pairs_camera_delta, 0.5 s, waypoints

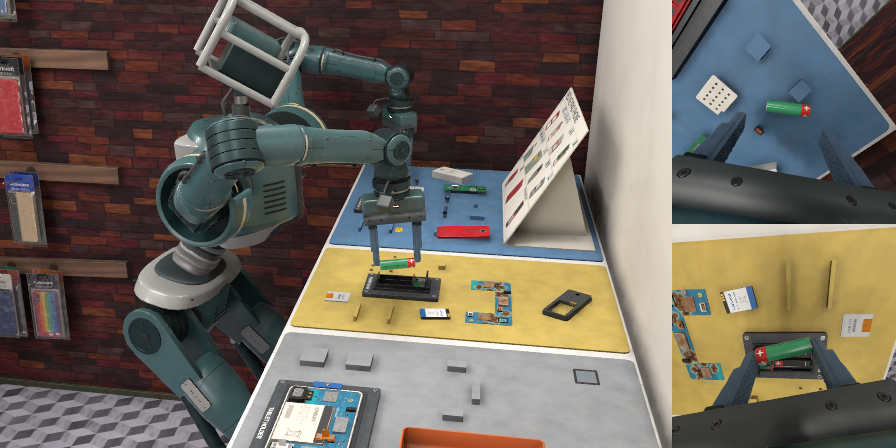R 112 60 1601, 9 93 35, -100 9 1, 64. L 163 -177 2262, 1 93 36, -38 -33 87, 88. Base. Camera 716, 0 -93 -36

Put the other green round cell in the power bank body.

R: position x=-2 y=+12 z=+47 rotation rx=+0.6 ry=+10.9 rz=+3.1 grip=-11 | L: position x=-6 y=+16 z=+8 rotation rx=-0.1 ry=-4.1 rz=-1.3 | base forward=+0 left=+0 turn_left=+0.0
